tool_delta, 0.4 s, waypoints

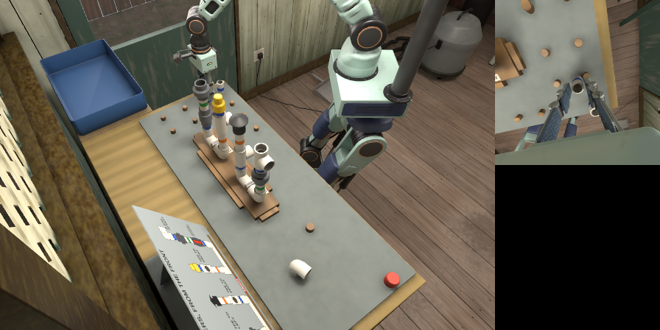R -162 853 1004, -1 100 0, -56 0 83, 33. Base. Camera 926, -1 79 61, 100 1 0

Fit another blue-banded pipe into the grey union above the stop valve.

R500500499501499500467 B500500500
